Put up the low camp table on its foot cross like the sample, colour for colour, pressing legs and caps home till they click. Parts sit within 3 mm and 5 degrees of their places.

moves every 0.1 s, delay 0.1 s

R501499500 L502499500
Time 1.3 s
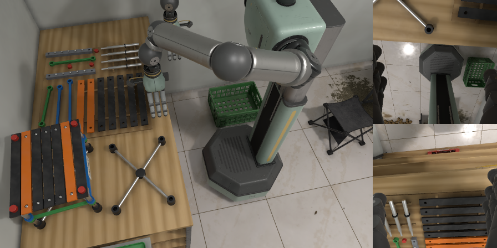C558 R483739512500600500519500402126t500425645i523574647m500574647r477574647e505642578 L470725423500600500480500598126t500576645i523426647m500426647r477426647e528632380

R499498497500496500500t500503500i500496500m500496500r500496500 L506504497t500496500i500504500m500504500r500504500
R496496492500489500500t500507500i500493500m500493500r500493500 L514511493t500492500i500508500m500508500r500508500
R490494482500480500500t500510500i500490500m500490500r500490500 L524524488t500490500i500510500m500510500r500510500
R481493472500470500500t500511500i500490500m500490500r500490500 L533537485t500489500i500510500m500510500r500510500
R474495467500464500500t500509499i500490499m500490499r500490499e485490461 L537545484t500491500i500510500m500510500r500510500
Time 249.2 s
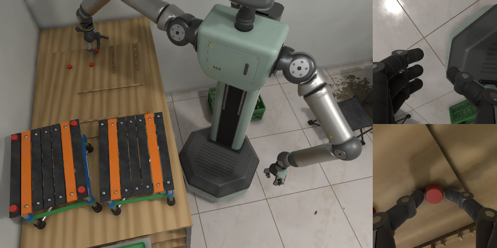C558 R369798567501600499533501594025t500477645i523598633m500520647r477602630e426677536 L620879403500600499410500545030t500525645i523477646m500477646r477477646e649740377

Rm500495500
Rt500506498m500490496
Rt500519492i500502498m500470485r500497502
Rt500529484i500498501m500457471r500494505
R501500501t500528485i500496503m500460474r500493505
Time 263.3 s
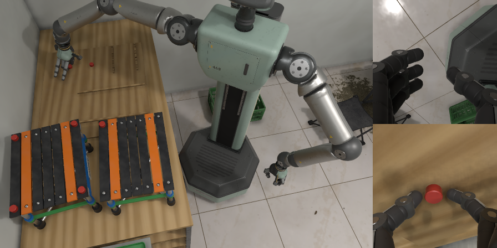C558 R337798535483598505467499406031t500474645i523601631m500523646r477599633e419692527 L620879403500600500410500545030t500525645i523477646m500477646r477477646e649740377

Rt500504500m500495500
Rt500504500m500495500
Rt500505500m500495500
Rt500507498i500499501m500490496r500503497
R501499501t500521491i500495504m500469484r500501499
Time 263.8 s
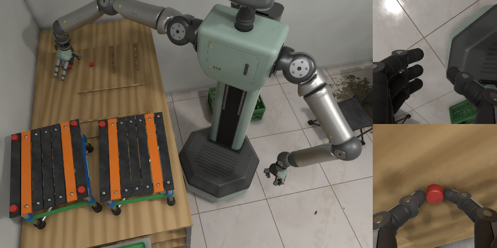C558 R337798535483598505467499406020t500480645i523602629m500518647r477598633e419692527 L620879403500600500410500545030t500525645i523477646m500477646r477477646e649740377

Rt500532482i500494505m500455469r500498502
Rt500527485i500494505m500461476r500495504
R501499500t500521490i500494505m500470484r500494505
Rt500514494i500494505m500478490r500493505
Rt500512496i500493505m500480492
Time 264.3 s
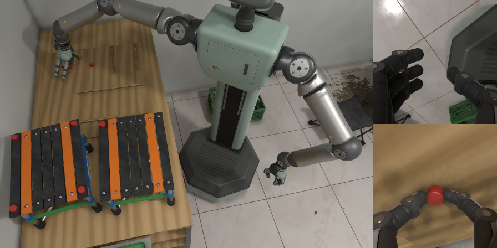C558 R337798535483598505467499406017t500482644i523594636m500516645r477591639e419692527 L620879403500600500410500545030t500525645i523477646m500477646r477477646e649740377

Rt500513495i500493504m500479491
Rt500514495i500494504m500478491
R501497501i500494504
R502487501i500493504m500479491
R503476499i500497502
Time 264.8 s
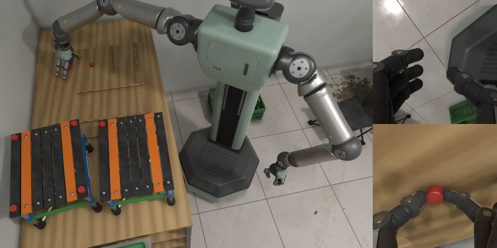C558 R337796535483598505467499405018t500481644i523585642m500516646r477587641e419691528 L620879403500600499410500545030t500525645i523477646m500477646r477477646e649740377

R510465491500497500500
R520461482501492499500i500499500
R529466473503480497500i500500499
R536475466505469495500t500517493m500475488
R539481462505464494500t500521491i500498501m500470485
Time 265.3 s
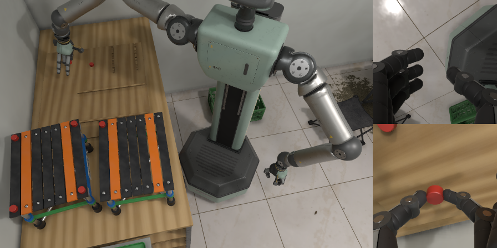C558 R349779524485599504495504400018t500481644i523583643m500516646r477587641e426673534 L620880403500600499410500545030t500525645i523477646m500477646r477477646e649740377

R540482461504464494500t500524488i500495502m500466481
R543481459504462494500t500526487m500462478
R544481459503462493500t500528485m500459474
R544481460503464494500t500529484m500458472
R544481460502464494500
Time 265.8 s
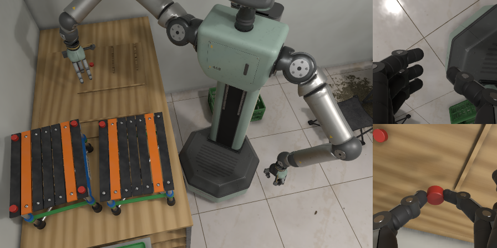C558 R371769502492600503561508421016t500482644i523578645m500516645r477587641e432658534 L620879403500600499410500545030t500525645i523477646m500477646r477477646e649740377

R543481460501464494500m500458473
R544482460501464494500
R544482461501464494500
R545481461500464494500t500527486i500499501m500460475
R543481461499465495500m500459474
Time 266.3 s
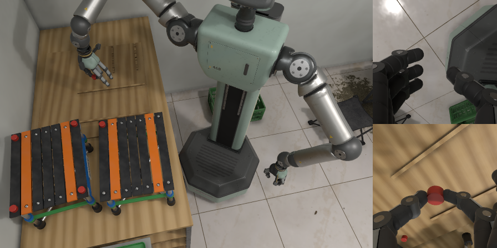C558 R395759480499600502597501478016t500483644i523578645m500516645r477587641e436649530 L620880403500600500410500545030t500525645i523477646m500477646r477477646e649740377

R543482462499465495500t500529484m500457471
R544481462499464495500
R545481462498463495500
R545481462498463495500
R544482463497465495500
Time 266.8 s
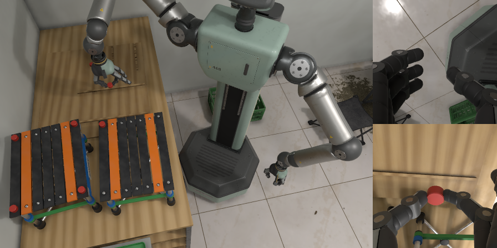C558 R418749460505600502590494544016t500483644i523577646m500516645r477587641e436644524 L620880403500600500410500545030t500525645i523477646m500477646r477477646e649740377

R546482462496464494500
R545482463496464494500
R546482462495463495500
R545483463495464495500
R546483464494463495500
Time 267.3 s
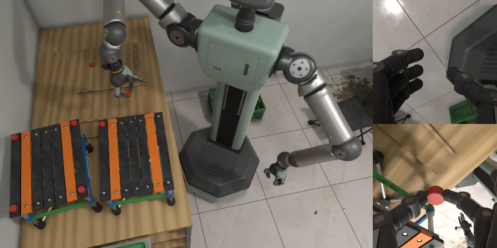C558 R443739439513599501540494591016t500483644i523577646m500516645r477587641e435638510 L620880403500600500410500545030t500525645i523477646m500477646r477477646e649740377

R546485465494464495500e499493470
R546487465493465495500e497495468
R544490465493469495500e495499465
R538496470495481497500e494503465
R530503478e492508469
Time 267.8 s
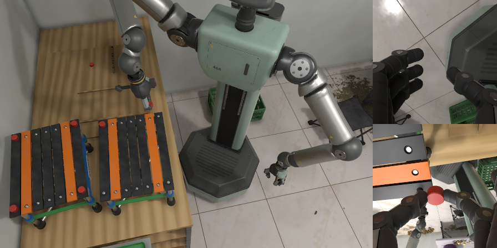C558 R466734422519598501484502599016t500483644i523577646m500516645r477587641e434635492 L620880403500600500410500545030t500525645i523477646m500477646r477477646e649740377

R519507487e493508477
R507509495
R501506500t500527486m500460475
Rt500521490i500498500m500467482r500500499
R500500501t500516493i500497501m500474488r500499500
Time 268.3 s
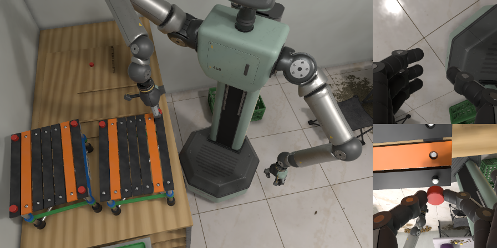C558 R471737418519598500484503599016t500482644i523576646m500516645r477586642e432637485 L620880403500600500410500545030t500525645i523477646m500477646r477477646e649740377

Rt500512495m500479491
Ri500501500r500503498
R498504500499500500500t500513495i500502499r500506496
R497509500498500501500
R498509501t500515494i500502499m500478490
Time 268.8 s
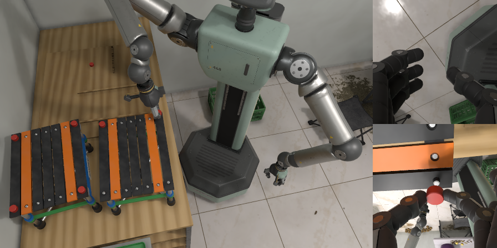C558 R471739417519598498484505599017t500481644i523576646m500516646r477583644e431638485 L620880403500600500410500545030t500525645i523477646m500477646r477477646e649740377

R499507502
R499506502
R500506501
R500506501
R500507501
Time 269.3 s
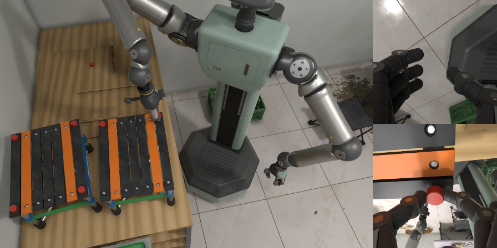C558 R470743417519598498484505599017t500481644i523577645m500516645r477583644e430639483 L620880403500600500410500545030t500525645i523477646m500477646r477477646e649740377

Rr500506496
R500501500
Rt500517493m500475488
Rt500521491m500470485
Rt500517493m500475488r500504497
Rt500506498m500491497r500501499
R500499501t500499500m500500501r500501500
Rm500501500
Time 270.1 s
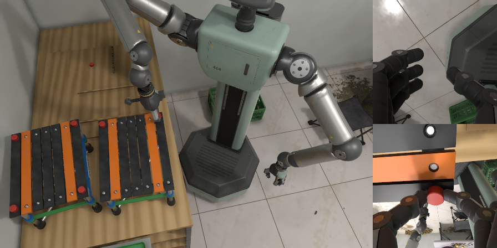C558 R470744417519598498484505599018t500482644i523577645m500517646r477582644e430640483 L620880403500600500410500545030t500525645i523477646m500477646r477477646e649740377

R500499501t500498500r500502499
hold
Rt500496500i500505498m500503500r500504498
Rt500496500m500504500
R500498501i500504498m500504500
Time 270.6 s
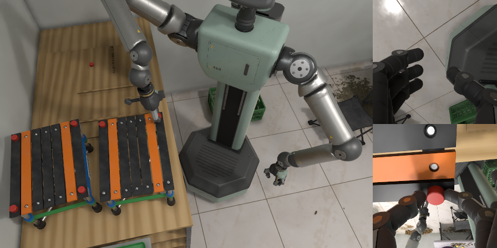C558 R470744417519598498484505599024t500478644i523579645m500520646r477585643e430640483 L620880403500600500410500545030t500525645i523477646m500477646r477477646e649740377

R500494501t500499500
R500490501t500499500i500508495r500507495
R500487501t500499500i500513492r500513491
R500487504t500498501i500513492r500510493
R500492516i500511492m500501501r500514489
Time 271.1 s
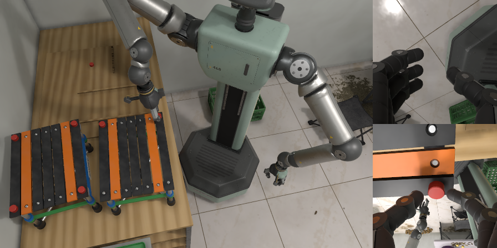C558 R470739417518598498484505599030t500476644i523590639m500523646r477590639e431638486 L620880403500600500410500545030t500525645i523477646m500477646r477477646e649740377

R500498528i500509493r500509493
R500503522i500508494
R500507510i500505497
R500509501i500503498r500503497
R500509499
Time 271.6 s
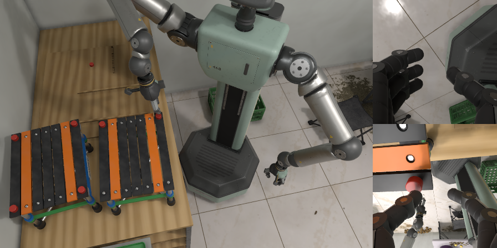C558 R470740425519598498484505599033t500474645i523602630m500524647r477601631e429640492 L620879403500600499410500545030t500525645i523477646m500477646r477477646e649740377

R500510501
R500513503t500497501
Rt500495502
Rt500493503
hold
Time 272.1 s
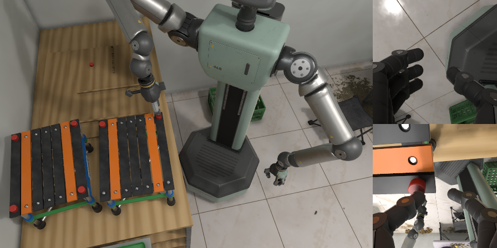C558 R471741424518598495484508598029t500478642i523603629m500524647r477602629e429641492 L621880403500600499410500545030t500525645i523477646m500477646r477477646e648741377

Rt500492504
R499508503t500489505m500502500
R499493502502500500500t500484505m500505500
R497477501500500500500t500481504m500506500
R485465504t500490501e504499524
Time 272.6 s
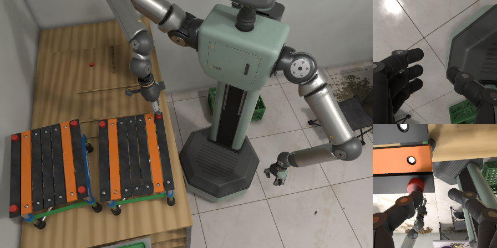C558 R470739424519598495484508598041t500469646i523603629m500527647r477602629e430640496 L620880403500600500410500545030t500525645i523477646m500477646r477477646e649741377

R471466512t500500499e501504530
R457485519t500505498e495514530
R448507524e490523527
R444519527
R445524530e495521527
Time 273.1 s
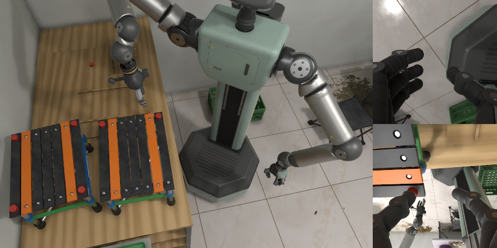C558 R450732432519598494484509598046t500466645i523603629m500530647r477602629e426650512 L620880403500600500410500545030t500525645i523477646m500477646r477477646e649741377

R450526533501502501500e505507525
R451526536501506502500e507504524
R453525538503513503500e504509522
R455526539504519503500e503511519
R456527540505522503500e505508517
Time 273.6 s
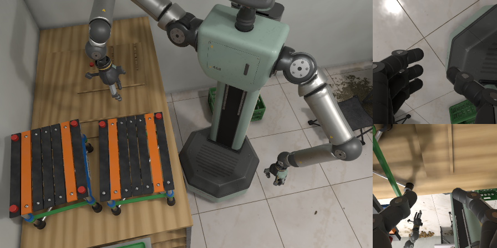C558 R424746450518598495497506600046t500467645i523603629m500530647r477602629e428656526 L620880403500600499410500545030t500525645i523477646m500477646r477477646e649740377

R457526541505524503500e506504514
R459526544505527503500e507502513
R461525546504529504500
R463524547504529504500
R464523548504529503500
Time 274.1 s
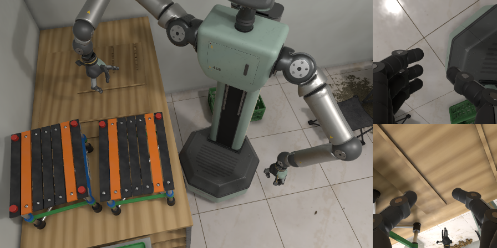C558 R401760472512599495544499590046t500467645i523603629m500530647r477602629e432658533 L620879403500600500410500545030t500525645i523477646m500477646r477477646e649741377

R465523550504530503500
R467522551503530504500
R470520551503529504500
R471520553503529503500
R473519553502527503500
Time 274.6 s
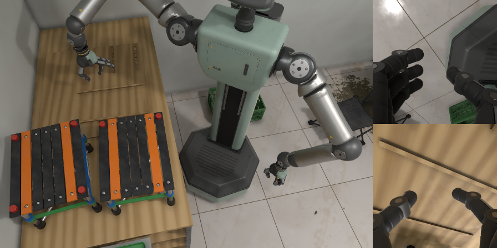C558 R382773499505600497585497553046t500467645i523603629m500530647r477602629e433661537 L620879403500600500410500545030t500525645i523477646m500477646r477477646e649740377

R475519555501525504500
R477517557501519503500
R479515558501512502500
R484512549501506501500
R489509538
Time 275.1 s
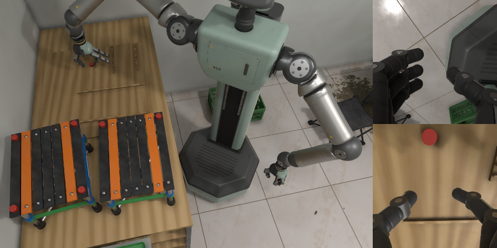C558 R369783529501600498598499520046t500467645i523603629m500530647r477602629e432668539 L620879403500600500410500545030t500525645i523477646m500477646r477477646e649741377

R495506525
R498503516
R500501507
hold
R501499500
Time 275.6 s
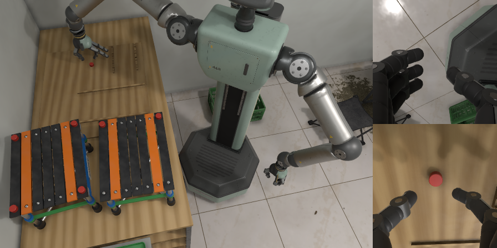C558 R366786539501600498598499519046t500467645i523603629m500530647r477602629e430670539 L620879403500600499410500545030t500525645i523477646m500477646r477477646e649741377

hold
R501501501t500502500m500497500
R502511501t500505500m500494500
R503522501t500505500
R502522501t500505500
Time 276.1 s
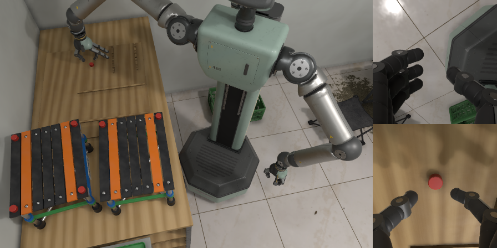C558 R367791539501600499598499519039t500470645i523603629m500526647r477602629e429673538 L620879403500600500410500545030t500525645i523477646m500477646r477477646e649741377

R501517501t500504499i500499500m500494498r500499501
R501511501t500509498i500497503m500486496r500495504
R502507501t500502500i500501499m500501500r500501500
Rm500504501
Ri500503498
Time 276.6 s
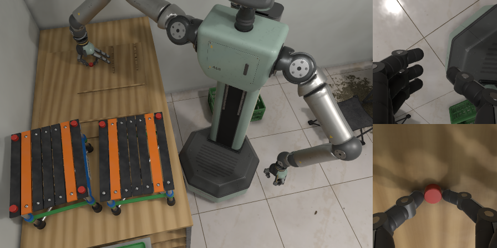C558 R367798539501600498598499519028t500475644i523602630m500521646r477601630e427676538 L620879403500600500410500545030t500525645i523477646m500477646r477477646e649741377

hold
hold
Rt500501500m500499500
R501499500t500505500m500496500
R501500500
Rt500505500m500496500
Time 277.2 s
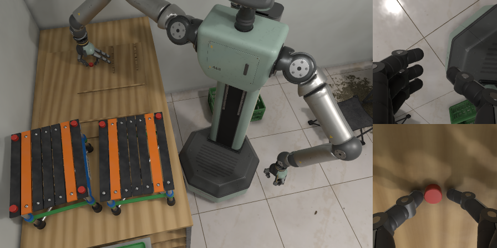C558 R367798539501600499598499519026t500477645i523602630m500521646r477603629e427676538 L620879403500600500410500545030t500525645i523477646m500477646r477477646e649741377

Rt500505500m500496500
R502499501t500505500m500496500
Rm500496500
Rt500507497i500500499m500489496r500499501
Rt500520491i500498502m500469485r500495505
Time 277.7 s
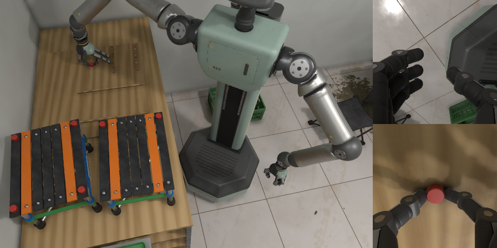C558 R367798539501600499598500519020t500481645i523601630m500519647r477603629e428676538 L620879403500600500410500545030t500525645i523477646m500477646r477477646e649741377

Rt500530483i500495504m500456471r500494505
Rt500528484i500494505m500458473r500494505
R501499500t500528485i500493505m500459474r500494505
Rt500527486i500494505m500460475r500494505
Ri500494504m500459475r500493505
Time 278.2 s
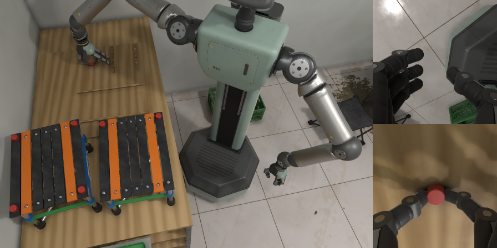C558 R367798539501600499598499519016t500483644i523592637m500517646r477595636e427676538 L620879403500600500410500545030t500525645i523477646m500477646r477477646e649741377

R501499501i500494504
hold
Ri500496502m500460475r500496502
R501497500t500526487r500495503
R501487500i500497501m500460476r500495503
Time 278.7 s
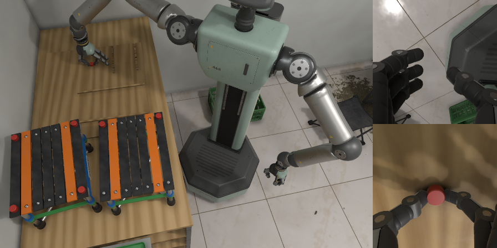C558 R367798539501600499598499519016t500483644i523585642m500517646r477587641e427676538 L620879403500600499410500545030t500525645i523477646m500477646r477477646e649741377

R502474499i500496502r500495503
R504459488i500495502e513477507
R507450476i500495502e515472506
R509450464499503500500
R511453455499507500500i500497501
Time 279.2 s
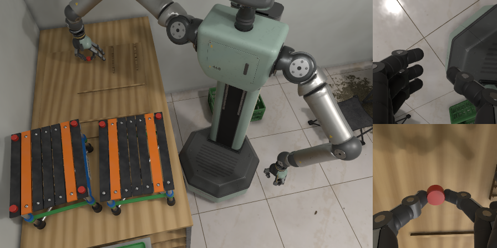C558 R369777530500600498598500517016t500483644i523579644m500517646r477582644e434664540 L620879403500600499410500545030t500525645i523477646m500477646r477477646e649740377

R511458452500510500500
R511459451500511499500
R512460450500512499500
R512461449500513499500
R513462448499514500500
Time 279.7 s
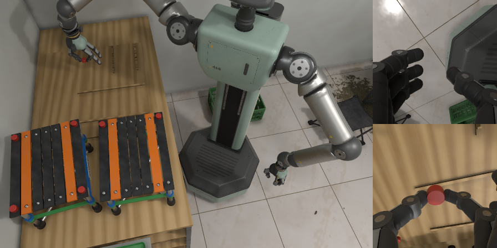C558 R374755503500600499600500496016t500483644i523578645m500517646r477582644e436656537 L620879403500600500410500545030t500525645i523477646m500477646r477477646e649740377

R513463447499514500500e497483480
R513465446500515499500e497475471
R514468444500516499500e497475467
R514471443499516500500e497480468
R514474444499517500500e494487470
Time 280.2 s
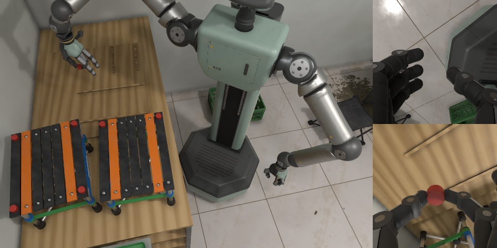C558 R381737474501600499595499468016t500483644i523578645m500517646r477582644e435645523 L620880403500600500410500545030t500525645i523477646m500477646r477477646e649741377

R512480452499516500500e494490472
R510487462499513500500e498488473
R507493474499509500500e500490480
R505496485499506499500
R502498493
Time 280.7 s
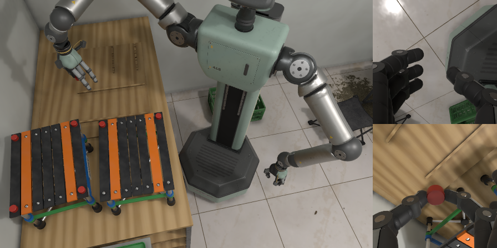C558 R386731455501600499586498448016t500483644i523578645m500517646r477582644e434640512 L620880403500600500410500545030t500525645i523477646m500477646r477477646e649740377

R501499499
hold
hold
hold
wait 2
R500500502
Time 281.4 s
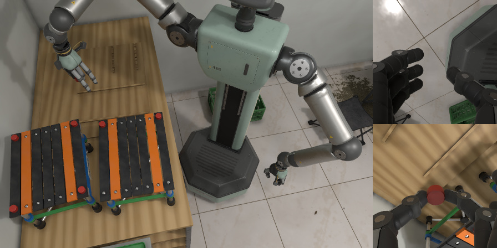C558 R386731455502600499585498448016t500483644i523578645m500517646r477582644e433640511 L620880403500600500410500545030t500525645i523477646m500477646r477477646e649740377

hold
hold
hold
B502501504
B508504515
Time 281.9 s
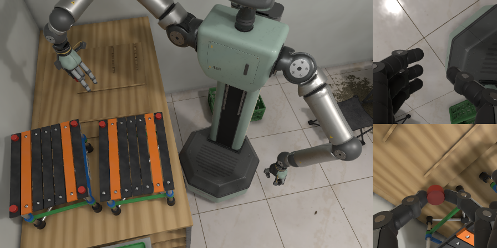C558 R385731454502600498586497448016t500483644i523578645m500517646r477582644e433640511 L620879403500600499410500544030t500525645i523477646m500477646r477477646e649740377

B516508530
B523512545
R502498495501500501500 B530516557
B534518565
B536519570
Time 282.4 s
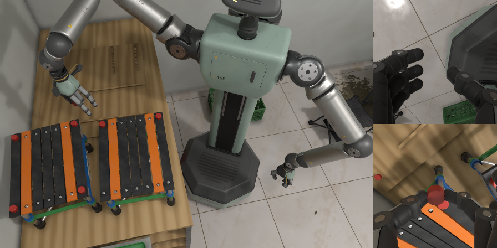C558 R393731410502600499593498464016t500483644i523578645m500517646r477582644e430640474 L633879401500600500404500528030t500525645i523477646m500477646r477477646e666740380

B535520570
R501499504 B533519566
B529516558
B524512548
B518509536
